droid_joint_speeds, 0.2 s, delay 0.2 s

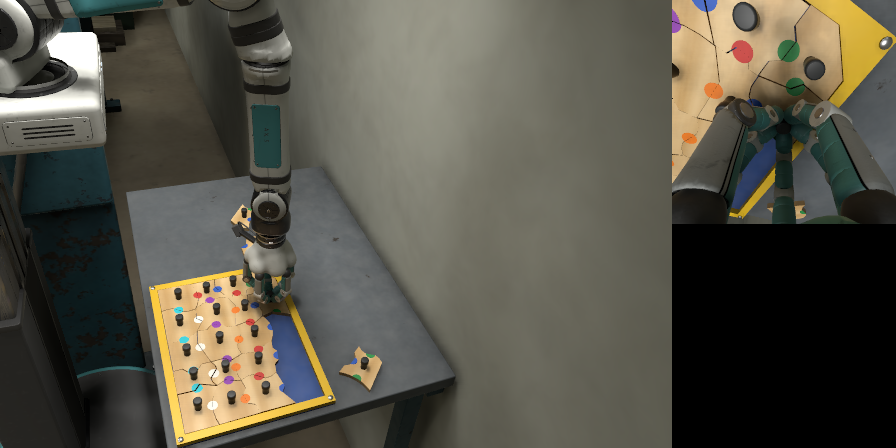R joints 21 68 109 1 3 2, 436 -140 876, 0 0 -100, 92 -40 0, 12, tips 0 -14 146, 13 -4 146, 8 11 146, -8 11 146, -14 -5 146. Torso joints 966. Base. Camera 219 -977 1751, 31 73 -62, 94 -32 9

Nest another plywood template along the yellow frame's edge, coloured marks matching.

[0.01, -0.16, 0.12, 0.00, 0.03, -0.01, 0.89, 0.000, -0.014, 0.001, 0.018, -0.007, 0.002, 0.014, 0.013, 0.002, -0.008, 0.014, 0.001, -0.019, -0.007, 0.002, 0.000, 0.000, 0.000, 0.00]
